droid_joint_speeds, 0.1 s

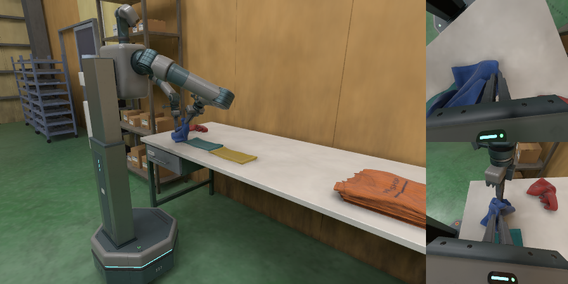R joints 52 48 -81 121 -104 44 -16, 450 -44 956, 0 71 -71, 99 -12 -12, 9. L joints 81 27 -122 113 66 -60 70, 465 113 857, 0 -2 -100, 42 91 -2, 7. Torso joints 854. Base. Camera -644 -1474 1356, 66 69 -30, 72 -69 -1

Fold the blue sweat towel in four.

[0.04, -0.07, 0.02, 0.04, -0.07, 0.06, 0.15, 0.96, 0.25, 0.33, -0.13, 0.24, 0.03, 0.26, -0.38, 0.96, -0.003, 0.000, 0.000, 0.00]
